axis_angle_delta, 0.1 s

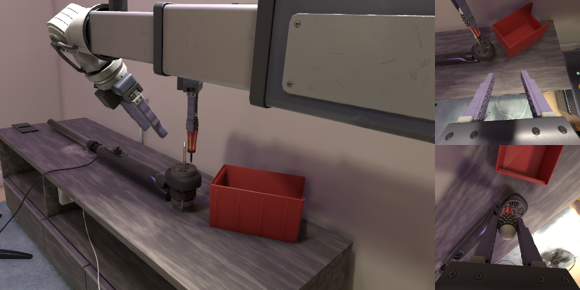R 807 -165 241, -1 0 -100, -63 78 0, 33. L 699 40 294, -1 -63 -78, -100 1 0, 50. Camera 133 440 493, 65 -69 -32, -71 -70 6

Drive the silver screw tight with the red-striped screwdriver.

right position: 0.0 0.0 0.0; rotation: 0.00 0.00 1.00 31.1; gripper: 0.1
left position: 0.0 0.0 0.0; rotation: 0.71 -0.68 0.17 0.1
